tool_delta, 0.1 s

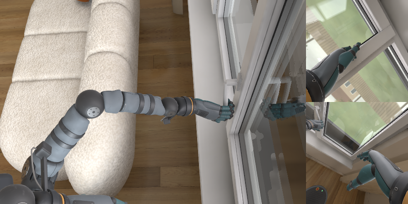R -171 686 114, 0 100 0, 100 0 -1, 96, tips 15 -12 123, 21 106 124, 4 106 125, -13 107 122, -28 104 102. L 143 969 543, 58 31 75, -70 -28 65, 0, tips 64 -96 80, 23 -80 105, 5 -84 111, -13 -78 106, -32 -69 91. Camera 2106, -9 87 49, 100 10 0

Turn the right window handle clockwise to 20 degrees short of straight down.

R502501500500500500500 L503509511498503499500t500500499i500500500m499501500r501507500l500501500
